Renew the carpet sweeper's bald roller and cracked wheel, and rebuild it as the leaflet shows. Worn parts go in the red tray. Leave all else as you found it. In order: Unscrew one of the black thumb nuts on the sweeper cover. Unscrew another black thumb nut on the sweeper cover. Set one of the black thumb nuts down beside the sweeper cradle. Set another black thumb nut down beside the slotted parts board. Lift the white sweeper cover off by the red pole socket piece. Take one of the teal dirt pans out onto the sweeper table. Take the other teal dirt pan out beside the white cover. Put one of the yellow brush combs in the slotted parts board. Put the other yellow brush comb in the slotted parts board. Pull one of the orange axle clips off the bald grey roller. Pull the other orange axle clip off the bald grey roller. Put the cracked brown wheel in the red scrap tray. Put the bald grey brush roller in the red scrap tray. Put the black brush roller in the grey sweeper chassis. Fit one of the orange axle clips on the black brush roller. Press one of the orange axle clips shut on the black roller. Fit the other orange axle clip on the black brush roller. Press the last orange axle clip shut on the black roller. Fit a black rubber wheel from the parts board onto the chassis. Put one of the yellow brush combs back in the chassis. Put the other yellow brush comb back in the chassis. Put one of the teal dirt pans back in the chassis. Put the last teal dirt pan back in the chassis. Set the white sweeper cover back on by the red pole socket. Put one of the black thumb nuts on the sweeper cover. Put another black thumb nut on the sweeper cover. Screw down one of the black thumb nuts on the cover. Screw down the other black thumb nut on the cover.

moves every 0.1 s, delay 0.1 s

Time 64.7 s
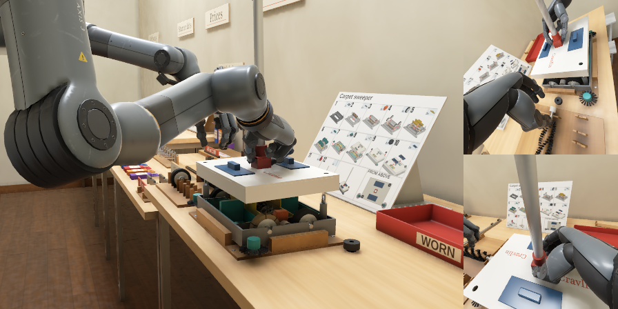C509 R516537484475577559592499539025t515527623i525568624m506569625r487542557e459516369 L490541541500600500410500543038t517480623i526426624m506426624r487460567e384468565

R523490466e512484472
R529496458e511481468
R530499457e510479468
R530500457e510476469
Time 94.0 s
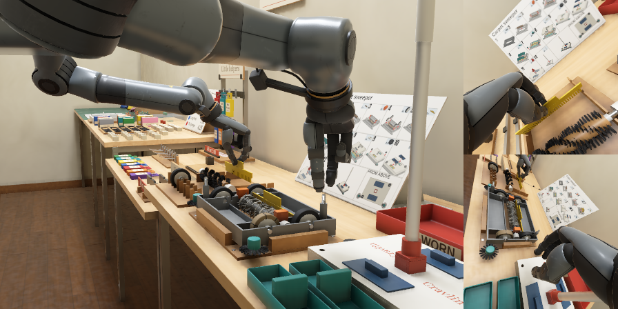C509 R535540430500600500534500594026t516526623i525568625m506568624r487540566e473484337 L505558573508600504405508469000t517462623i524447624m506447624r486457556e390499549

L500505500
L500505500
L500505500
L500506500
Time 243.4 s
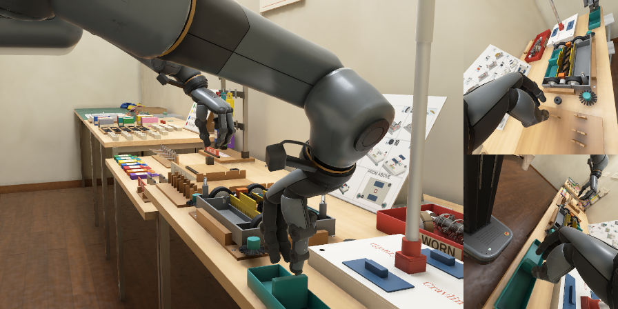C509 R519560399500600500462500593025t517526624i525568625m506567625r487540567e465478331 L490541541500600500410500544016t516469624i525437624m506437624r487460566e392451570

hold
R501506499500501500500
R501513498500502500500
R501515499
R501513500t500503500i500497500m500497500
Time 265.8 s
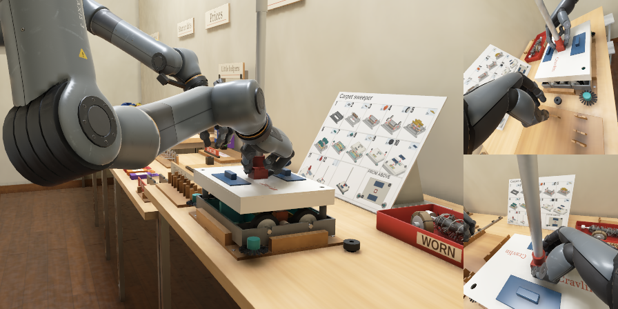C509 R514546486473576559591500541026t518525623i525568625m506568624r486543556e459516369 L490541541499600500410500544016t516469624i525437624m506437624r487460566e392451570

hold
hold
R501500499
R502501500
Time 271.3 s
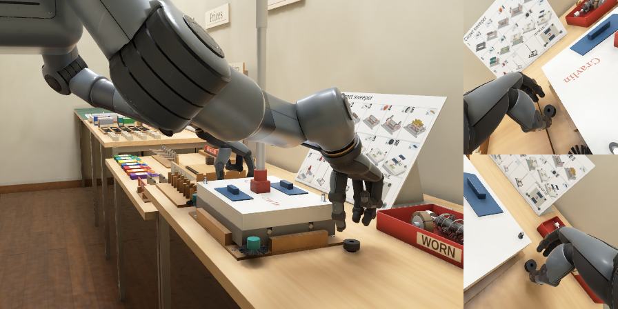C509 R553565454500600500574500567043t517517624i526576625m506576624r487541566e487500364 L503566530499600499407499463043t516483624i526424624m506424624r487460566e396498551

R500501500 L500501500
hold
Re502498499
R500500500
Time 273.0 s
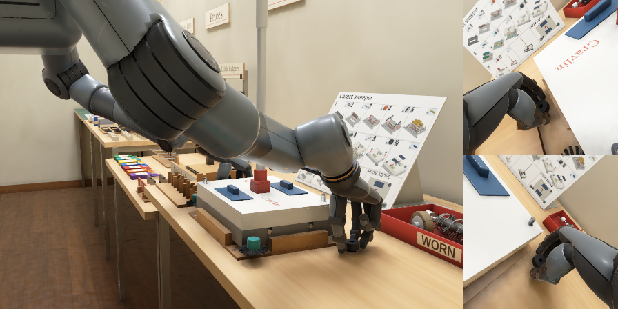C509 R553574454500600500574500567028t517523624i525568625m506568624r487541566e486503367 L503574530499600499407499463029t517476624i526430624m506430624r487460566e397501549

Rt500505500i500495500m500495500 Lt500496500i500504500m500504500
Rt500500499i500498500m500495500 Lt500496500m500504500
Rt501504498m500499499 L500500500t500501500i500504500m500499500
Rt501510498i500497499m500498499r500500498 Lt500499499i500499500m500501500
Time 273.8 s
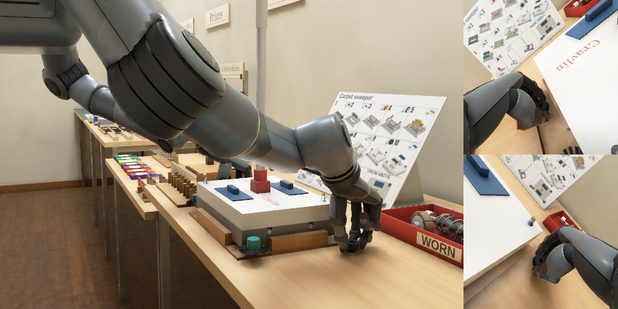C509 R553574454500600500574500567022t517527623i525566624m506565625r487541563e486502367 L503574530499600499407499462022t517471623i525433624m506433624r487460564e397501549

R500470501 L500481500r500500497
R500457500r500500497 L500470499m500505499r500500497
R499451500500499500500 L499463500i500503499r500500497
R498452503500495500500 L499460500t501492498r500500497e499485514
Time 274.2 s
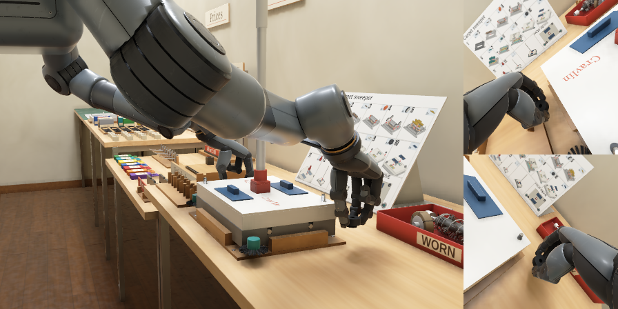C509 R553557454500600500574500567022t517527623i525565625m506565625r487541560e488497362 L503562531500600499407499463022t517472623i525433624m506433625r487460561e396497552

R495461507500490500500r500501498 L499461499500501500500i500504499m500505498e500484514
R495476509499478501500 L497465495500505500500t501490498m500506498r500499498e499483512
R496490508499467501500 L493472490500510500500e496482512
R496496507500463501500r500501498 L490483485500518500500r500499499
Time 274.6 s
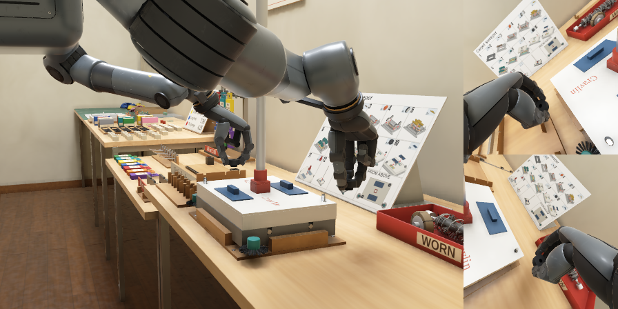C509 R551546457500600499556501583022t517527623i525565625m506565625r487542558e493491359 L501548529500600499405500468021t517471623i525434624m506433624r487460558e395491557

R494499508500462501500 L488492481500526500500r500499499
R494499510500461500500 L486498479500529500500r500499499
R494500511500461500500 L484500478500529500500
R493500512500461501500 L484501477499529501500
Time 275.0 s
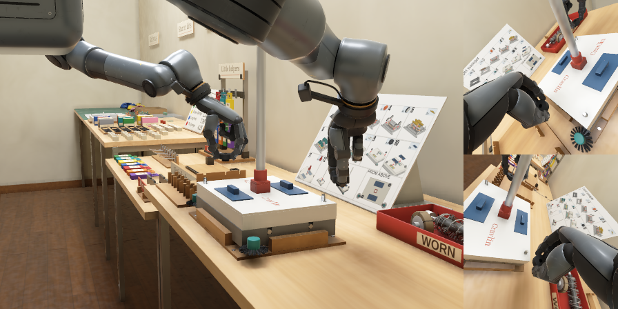C509 R548546461501600499494501600022t517527623i525565625m506565625r486542556e504480365 L495545519500600501401500510021t517471623i525433624m506433625r487458557e392480563

R493501512500461501500 L484501477499529501500
R493501511500461501500 L485501477499529500500
R493501510500463501500 L486501479499527500500
R494500508500468500500 L489500484499522500500
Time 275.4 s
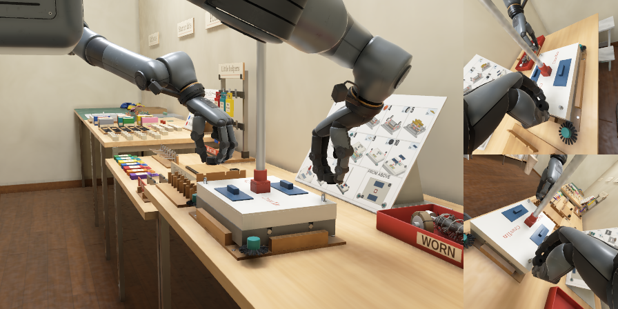C509 R546546466500600500446500584022t517527623i525565625m506565625r486542556e509479376 L490545511500600500411500546021t517471623i525433624m506433625r487458557e394473566

R496500506500475500500 L492500489500516500500
R498500503500486500500 L495500494500508500500
R499501502 L498500497
L499500498
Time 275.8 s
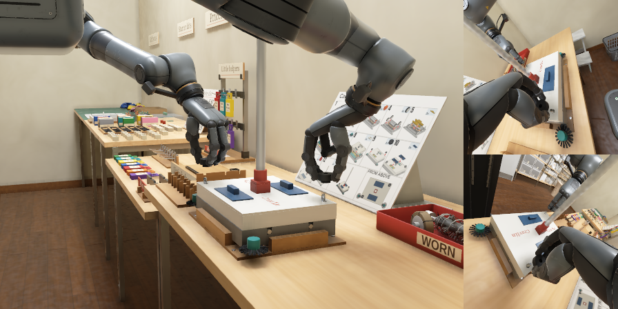C509 R544546468500600500423500564022t517527623i525565625m506565625r486542556e512479387 L487545507500600500422500562021t517471623i525433624m506433625r487458557e397468568

L499500498
hold
hold
hold
R498505497 L499506500
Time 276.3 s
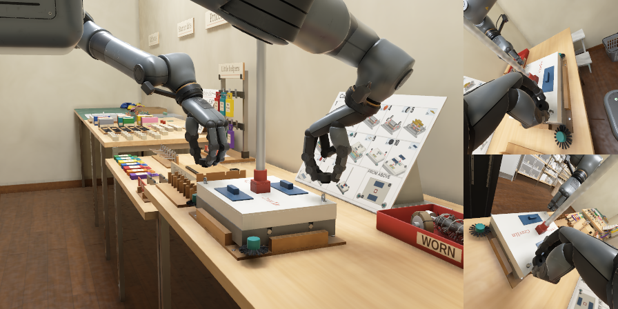C509 R544546468500600500424500565022t517527623i525565625m506565625r486542556e512479387 L487545506500600500422500562021t517471623i525433624m506433625r487458557e397468568

R497510495 L497512499
R498511496 L498512499
R499508499 L500509500
R499505500 L500505501
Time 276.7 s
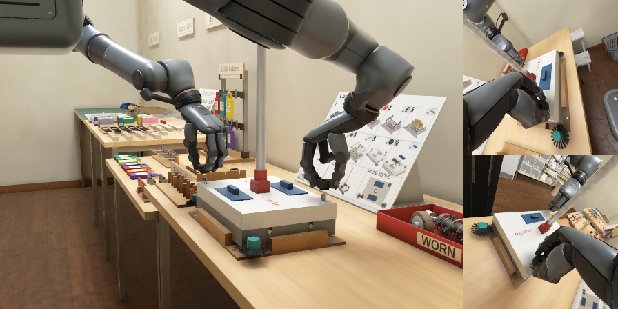C509 R543550467500600500424500565022t517527623i525565625m506565625r486542556e511481387 L486550506500600500422500562021t517471623i525433624m506433625r487458557e397471567

hold
hold
hold
R500501500500497500500 L500501499500497500500
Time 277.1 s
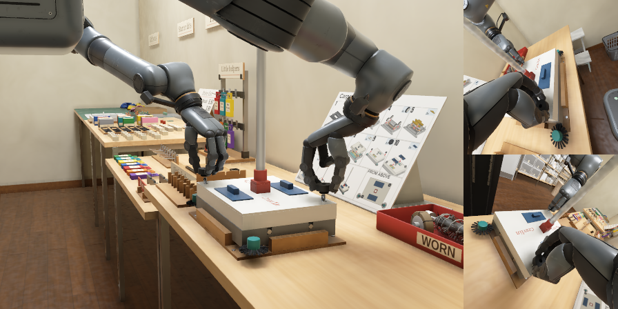C509 R543551467500600500424500565022t517527623i525565625m506565625r486542556e511481387 L486551506500600500422500562021t517471623i525433624m506433625r487458557e397471567

R500503500500490500500 L500503500500491500500
R500504501500485500500 L500505500500486500500
R500505501500484500500 L500505500500484500500
R500506500499484500500 L500505500500483500500t502490498r500499499
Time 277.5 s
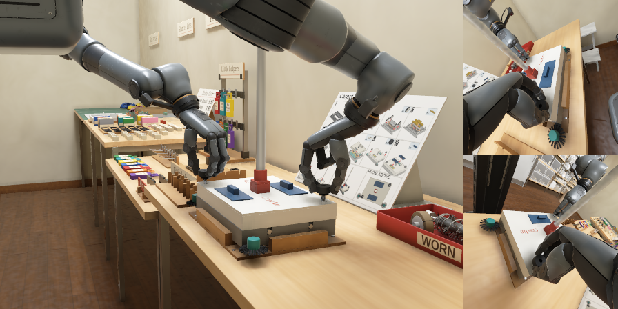C509 R543553467500600500413500549022t517527623i525565625m506565625r486542556e512481393 L486552506500600500412500547021t517471623i525433624m506433625r487458557e392478564

R501505499500485500500 L501505500500484500500
R500503499500489500500 L500504500501489500500e493512492
L500502500501495500500
hold
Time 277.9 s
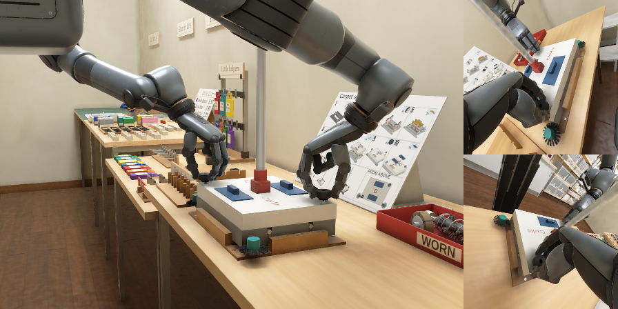C509 R543554467500600500406500535022t516527623i525565625m506565624r486542556e512480399 L486554506499600500405499532021t518471624i525433624m506433624r486457556e389484560

hold
R500500500500519499500 L499500499500520500500
R500501500500538499500e495506458 L499501498500539500500
R500500499500543500500 L499501499500544500500
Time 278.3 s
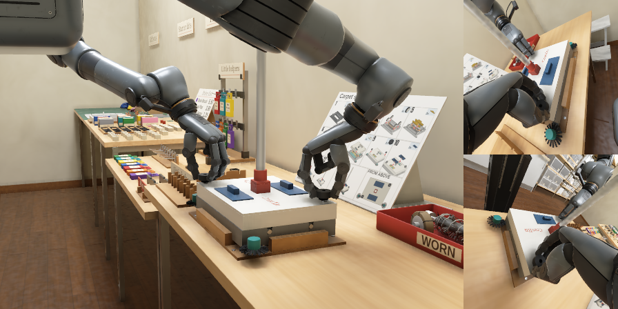C509 R543554467501600500419501559022t516527623i525564625m506565624r486542556e511481391 L486554506500600501418499557021t518471624i525433624m506433624r486457556e396475566

R501500499501542500500 L499501500499542501500
R501501499501541499500 L499501500499539501500
R501501499500542499500 L498501500499541501500e535489501
R501501499500544500500e481510468 L498501499499545501500
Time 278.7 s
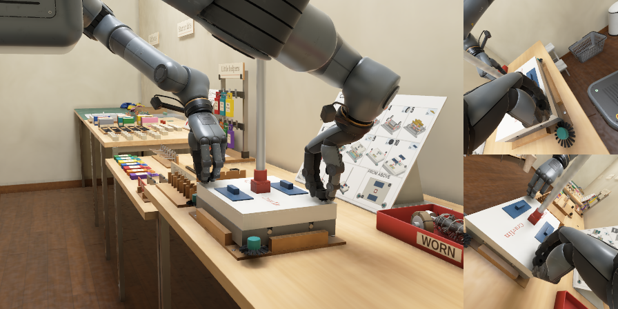C509 R543554467501600499461501592022t516527623i525565625m506565625r486542556e507483378 L486554507501600502458499591021t518471624i525433624m506433624r486457556e410463570

R501501498500546499500e475518473 L498500499499547501500
R501501499500548499500 L498500499499548501500
R501501499501549499500 L498500499500549501500
R500501499501552499500 L498500499500551501500
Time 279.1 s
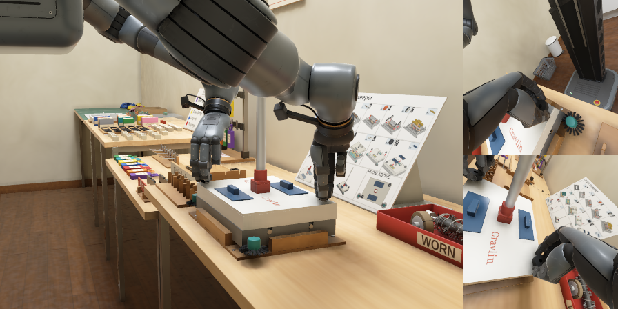C509 R543554468499600499537501593022t516527623i525565625m506565624r486542556e495493366 L487554507501600501535499594021t517471624i525434624m506434624r486457556e428467566

R501501499500550499500 L499500499500549501500
R501500498500531498500 L499500499500530501500
L498500499t500489497m500505498
hold
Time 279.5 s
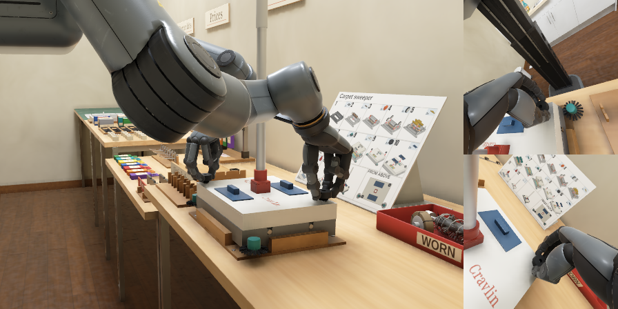C509 R543554468500600500575500566022t517527623i525565625m506565624r486542556e485504370 L487554506500600500573500568021t518472624i525435624m506434624r486457556e438470561

hold
L500499499500500500500
hold
hold
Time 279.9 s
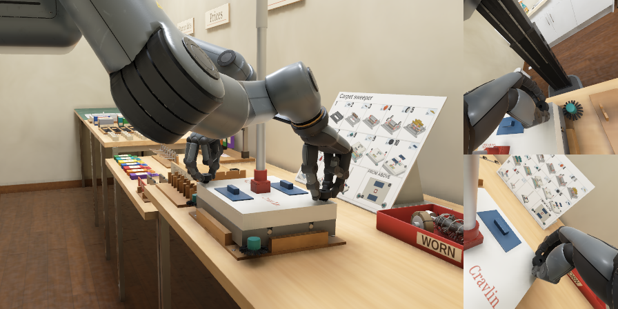C509 R543554468500600500575500566022t517527623i525565625m506565624r486542556e485504370 L487554507500600500573500568021t517472624i525435624m506434624r486457556e438470561

L499500499
L500500499
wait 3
R501500498499501500500t501510498 L499500499t500490498i500502500
R501500498499498501500t501504499i500497499m500497499 L498500499500497500500t500496499i500501500m500502499
R501501499499478501500t500499500i500501500m500501500 L498500499500478500500t500501500i500499500m500499500
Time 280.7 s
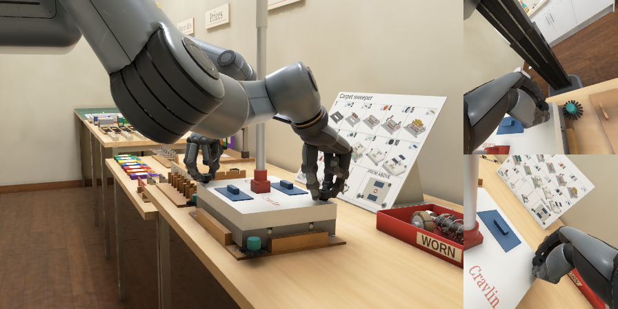C509 R543554468500600500574500567022t517526623i525565625m506565625r486542556e486504370 L487554506500600500572500569022t517473624i525435624m506434624r486457556e438470561

R500501498500458500500 L498500499501458500500
R500500498500451500500t499499500i500502500m500503500 L498500499501451500500t501501500i500498500m500498500e463491516
R500500498500451501500t500498500i500501500m500503500 L499500499500451500500t501501500i500497500m500498500
R501500498500452501500t500496500i500502500m500504500 L500500500500452500500t501503500i500496500m500496500
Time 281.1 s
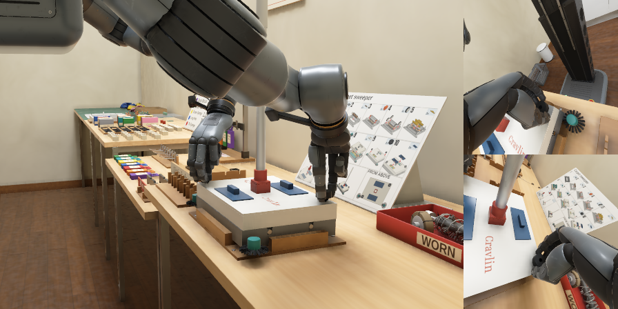C509 R543555467500600499517501598027t517525623i525569625m506568625r486542556e499488366 L486554506500600501514499599027t517476624i525433624m506432624r486457556e424467567

R501499499500452501500t500496500i501506499m500507500r500499505 L500500500500451500500t500505499i500495500m500495500r500502504
R499498500500453501500r500498506 L499500500500452499500t500504500r500503506
R499498501501454501500t500498500m500503500r500498508 L500499498500455499500i500498501r500502508e457513500
R500498501500456501500t500503500i500499500m500498500r500499507 L501498498500457499500t500497500m500502500r500501507e453530492
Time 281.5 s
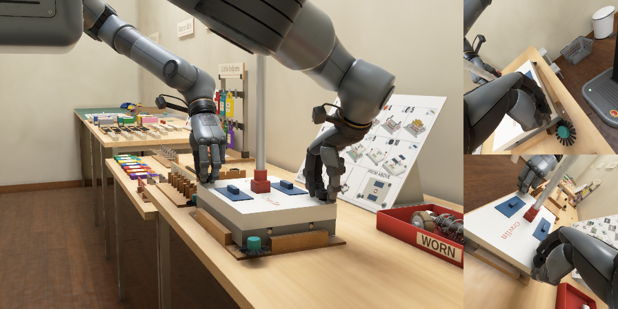C509 R543555467501600500451501587037t517521623i526574624m506574625r487540562e508482378 L486554506499600501448498585036t517480624i526428624m506427624r487460562e408467569

R500498501500456501500t500505500i500496500m500495500 L501499500500456499500t500494500i500503501m500505500r500500505
R500498501500455501500m500495500 L501499500500455499500t500494500i500505500
R499499501500462500500t500504500i500496500m500495500 L501499501500462498500t500495500i499506500m500505500
R499499501500479500500t500504500i500496500m500495500 L501499502501479498500t500496500i499506500m500500501
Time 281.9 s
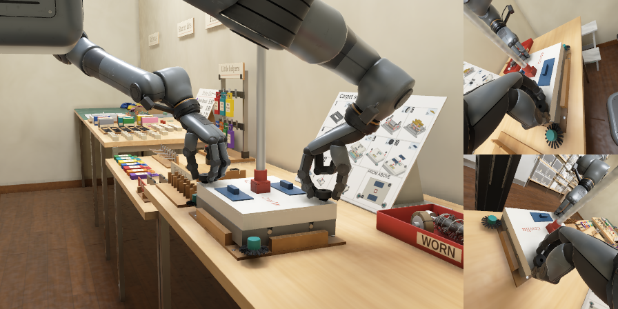C509 R543554467501600501409500542027t517526623i526570624m506569625r487540567e512480396 L486554506499600499408499539025t517474624i525432625m506431625r487460567e390482561

Rm500495500 L500500501501493499500t500496500i500501500m500499500
R500500500499498500500t500499500i500496500m500499500 L501500500501498500500t500500499i500503499m500501499
Rt500498500i500496501 L501500501500498500500t501496499i500505499m500504499r500500499
R500500500500499500500i500499500m500500499 L500500501t501491497i499507498m500506498r500500497
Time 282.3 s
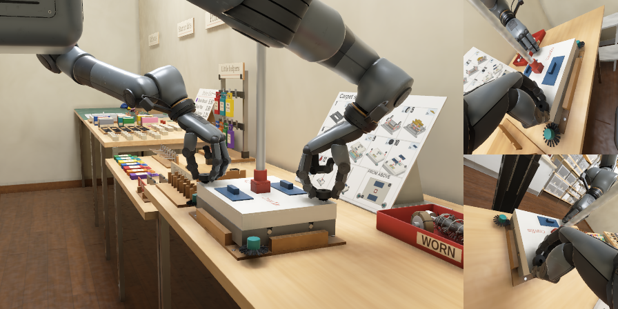C509 R543554467501600500407500536025t517526624i525567624m506567625r487540567e512479399 L486554506499600500406499533024t517473624i525433625m506432624r487460567e389485559

R501500500500508500500t500505499m500497499r500500499 L500500500500508500500t501488497m500506498
R501500499500526500500t501510498i500498498m500495498r500500497 L500501499500527500500i499507498r500500497
R500500500500539500500t501507499i500499499m500496499 L500501499500541500500r500500497
R500500500501543500500t501506499i500498500r500500497 L499500500500543500500m500504499r500500497e542459520
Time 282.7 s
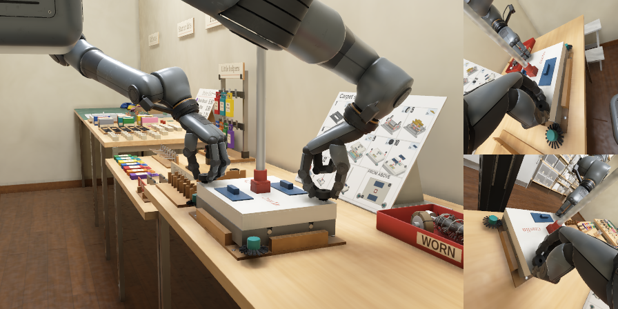C509 R543554467501600499423501564023t516527623i525567624m506566624r487540565e511481389 L486554506500600501422499562021t517472623i525434625m506434624r487460563e397474566

R500500499501543500500t502507499i500497500m500496499r500500497 L499501501500541501500r500500497
R499500499500543499500t501509498i500495499m500495499r500500497e488502460 L499501501500542501500
R499501500500545499500t501509498m500494498r500500497 L500501501499546501500r500499497
R499501500501547500500t502510498i500494499m500493498r500500497e477516469 L500500500498548501500
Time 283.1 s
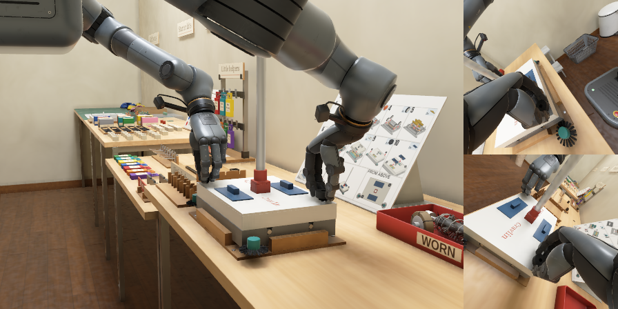C509 R543554467501600499478502598022t516528623i525567624m506566625r487540561e506483372 L487554506500600502474499597021t517472623i525434625m506434624r487460559e414465569

R500501500501547500500 L500500500499549500500
R500500500501548499500m500494498r500501497e468531488 L500500500499549500500r500499498
R499500501500551499500t501510497 L501500500500551501500
R499501501500553499500t501509497m500495498 L501500500500553501500t501491498r500499499
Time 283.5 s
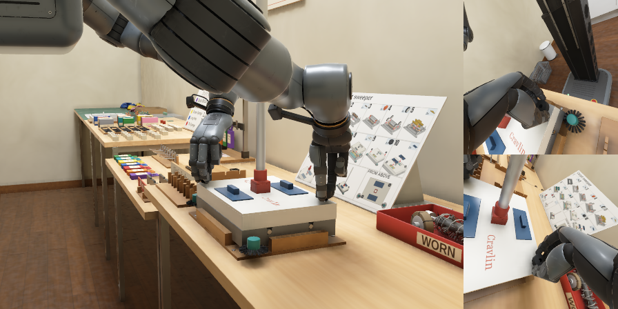C509 R543554467499600499539501592021t517528624i525567625m506565625r487541558e497491366 L487554506501600500537499593021t517472623i525433625m506434624r487458557e426469566

R500500500501539498500t501504499i500498499m500498499r500500501 L501500500500538500500t500496499i500503499m500502499
R500500500500517499500t501500500i500501500m500501500r500499501 L500500500500517500500t499500500i500499500m500499500r500501501
R500500500499489500500t500499500 L500500500501489500500t499501500
R500500500499463500500t500499500i500502500m500502500 L499500499501463501500t500502500i500499500m500498500
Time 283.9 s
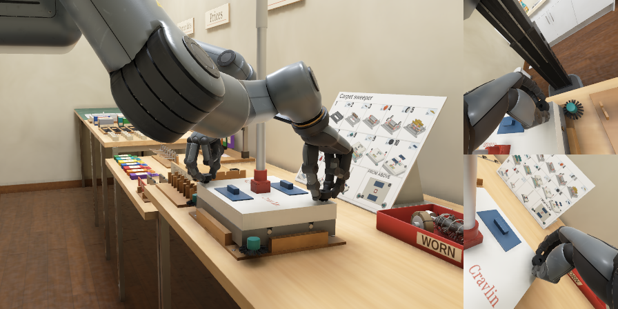C509 R543554467499600500573501568024t517527623i525568625m506566625r487541558e485504370 L487554506501600500572499570024t517473623i525432625m506433624r487458557e437471561

R500500500500451500500t500498500i500502500m500502500 L499500499500451501500t500502500i500498500m500498500e463492517
R500500499500450500500t500496500i500504500m500504500 L498500500500450500500t501504500i500496500m500496500
R500499499500452501500t500494500i500505500m500506500r500500504 L498500500500452500500t501505500i500495500m500496500r500501504
R501499499500452501500i500503500m500505500r500499506 L498500499500452500500t500504500m500496500r500501505
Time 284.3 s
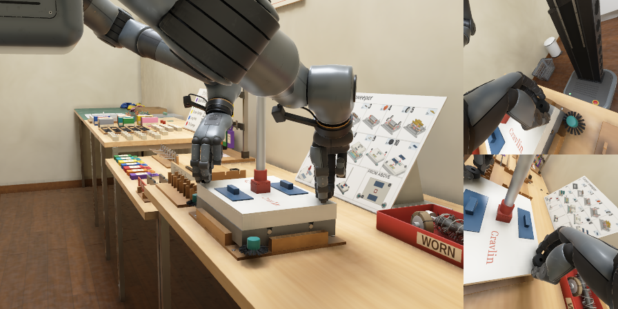C509 R543555467501600499513501599030t517524623i526571625m506569625r487540558e498489366 L487554506500600501510499599030t517476623i526429625m506430624r487459558e424469566

R500499500500453501500 L499501499500452500500r500500507
R499498501501454501500t500499500r500500504 L499500498500453500500r500500505e458508501
R499498501500455501500t500501500i500499500m500499500r500501503 L499499498500455499500t500499500i500501500r500500504e451526493
R499499501500455501500t500505500i499495500m500495500 L499499499500456499500t500495500i499505500m500504500
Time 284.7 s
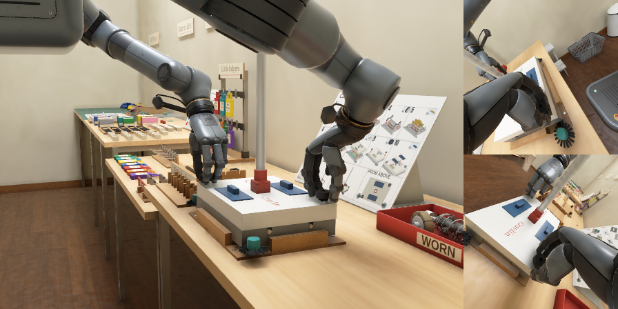C509 R543554467501600500441501580036t517520623i526573625m506573625r487540565e509481381 L486554506498600501438498578036t517479623i526427625m506427624r487460565e403471568

R499499501499454501500 L500499499500455499500e454542477
R499500501499459501500t500504500i499494500m500495500 L501499500500459498500i499505500m500504500
R500499501499476501500t500504500i499494500m500495500 L501499501501475498500t500497500i499506500m500504500
R500500500499491501500i499494500m500495500 L500499500501490499500t500497501m500504501
